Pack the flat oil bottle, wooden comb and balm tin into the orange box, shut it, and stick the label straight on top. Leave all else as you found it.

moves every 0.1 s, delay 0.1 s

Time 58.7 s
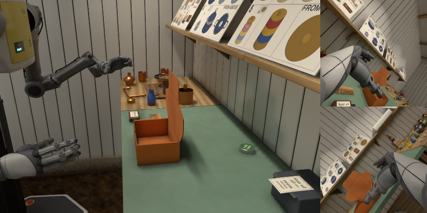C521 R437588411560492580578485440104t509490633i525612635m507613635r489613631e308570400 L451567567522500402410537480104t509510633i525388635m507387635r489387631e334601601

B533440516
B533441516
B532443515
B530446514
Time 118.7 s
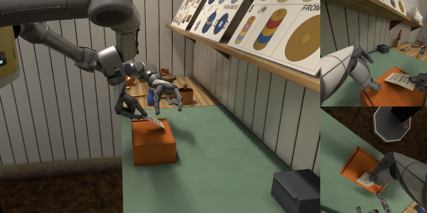C521 R484594479582556510445583493000t518546634i518556635m507548568r489547560e471497412 L508595496498571430406522526050t511494634i516404635m507453580r489457572e410563584

Rt503533482
Rt503533482
Rt503533482
Rt503533482
R500499498t503533482
Rt503533482
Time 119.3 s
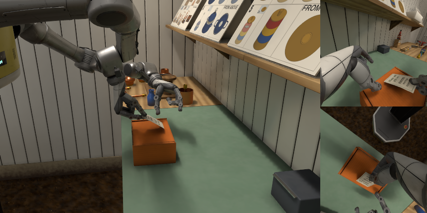C521 R484594479582556510444583494000t518546634i518556635m507548568r489547560e471497412 L508595496498571430406523526050t511494634i516404635m507453580r489457572e410563584

Rt503533482
Rt503533482
Rt503533482
Rt503533482
R499503499t503533482 L499500495
R498508498t503532482 L500501487
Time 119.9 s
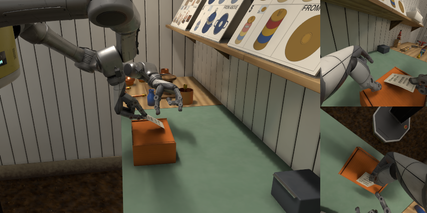C521 R484595479582556510444583494000t518546634i518556635m507548568r489547560e471497412 L508595495498571430406523526050t511494634i516404635m507453580r489457572e410563584

R498511498501500500500t503532482 L500502479
R498513499502499500500t503532483 L501502474
R498512499502499500500t503533483 L501503472
R498509499t503533483e500506502 L501503474
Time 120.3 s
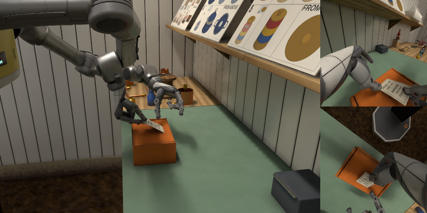C521 R484600479582556512444583495000t518546633i518556635m507548568r489547560e472502412 L509597485498571430406522526050t511494634i516404635m507453580r489457572e413569577

R498505499t503533483 L500504479
Rt503533483 L499507485
Rt502517493i503483493 L499509490
Rt500500499i500499500 L500509494
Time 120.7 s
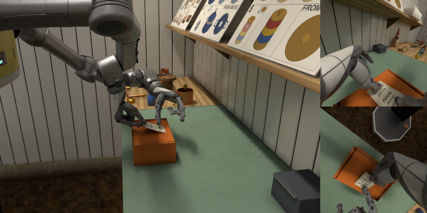C521 R483602479582556512444583495000t518546634i519557635m507548568r489547560e472502412 L509600479498571430406523526050t511494634i516404635m507453580r489457572e414573571

Rt500499500i499500500 L500509498
Rt500499500i498500499 L499509499
Ri499501499 L499508499
Rt500499500 L499508499
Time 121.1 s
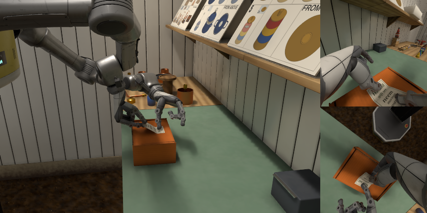C521 R484602479582556512444583495000t518544634i518559635m507548568r489547560e472502412 L509603478498571430406523526049t511494634i516404635m507453580r489457572e414573570

Rt499496500i499504500m500500501 L499509499t500501500
R499500498t499491500i499508500m500498504r500498505
Ri499509500m500499508
R499499498500500501500i499508499m500500505r500499506
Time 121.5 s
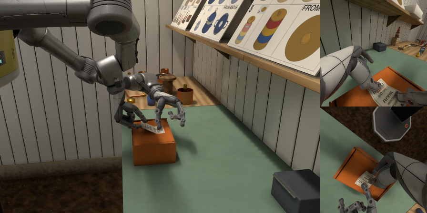C521 R483602479582556512444583495004t516537634i517567635m507547573r489545564e472502412 L509603479497571430406521526049t511493634i516404635m507453580r489457572e414573570

R499498499500500503500i499505500m500500503r500499506 Lt499503500
R498499499500500504500t500499501i499502500m499500502
R497499499500500503500i499500500m499500502r500499503
R497498499500500503500i499499500m500500502 Lt499503500
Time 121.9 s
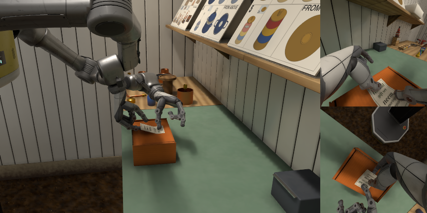C521 R483602479580559512441581495008t516535635i516572635m507547577r489544570e472502411 L509603479497571430406521525049t511494634i516404635m507453580r489457572e414573570

R497498499500500503500i499498500m500500502
R497499499500500503500i500497500m500500502r500500501 Lt499504500
R497499499499500503500m500500502
R497498499499500503500i500498500m500500502
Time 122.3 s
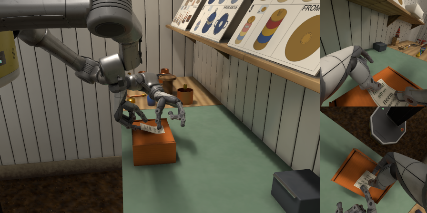C521 R483602479577562512438578494007t516535635i516569636m507547579r489544571e472503410 L509603479497571430406521525049t511494634i516404635m507453580r489457572e414573570

R497499499500500503500i500498500
R497499499500500503500
R499499498500500503500 Lt499505500
R500500499499500503500i500499500
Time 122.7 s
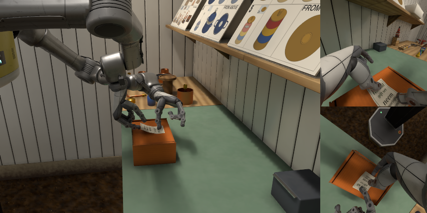C521 R481602478575566511435575494006t516535635i516568636m507547580r489544572e472503409 L509603479497571430406521525049t511493634i516404635m507453580r489457572e414573570

R499500499499500503500 L499508498
R499499499500500503500
R499499499500500503500 Lt499506500
R499500499500500503500 Lt499506499
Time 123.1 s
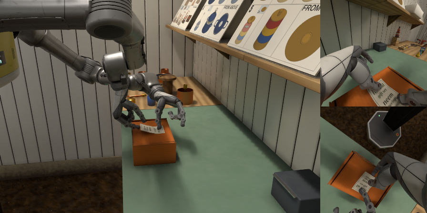C521 R481602478571569511431572493006t516535635i516567636m507547580r489544572e472504408 L509603479497571430406521525049t511494634i516404635m507453580r489457572e414573570

R499500499500500503500
R499499499499500503500 Lt499506499
R498499499499500504500 Lt499506500
R497500499500500504500 Lt499506500
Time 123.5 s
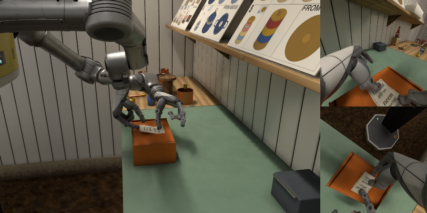C521 R480602478568573510428568493006t516535635i516567636m507547580r489544572e472505407 L509603478497571430406521526050t511494633i516404635m507453580r489457572e414573570

R495497497t500498500i500502500 L498505499
R493491495t499494500i500506500 L496499498
R489483492500500499500t499491500i500509500 L491496497t499507500
R485475488500500497500t498490500i499510500 L482496496
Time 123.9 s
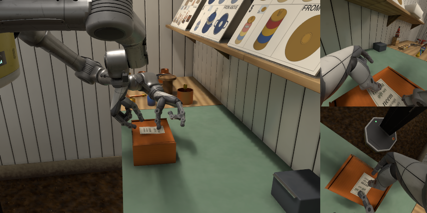C521 R478598477567574511427567493014t515529635i517572636m507547580r489544572e472502405 L508603478497572430406521525054t511498634i516404635m507453580r489457572e413574571

R486472478500500496500t498489499i499511499 L479500497
R492475464500500496500e498474469 L485507497t500497500
R499479453501500497500i500505500e495476458 L493509497t501495500
R503483447501501497500 L497509497
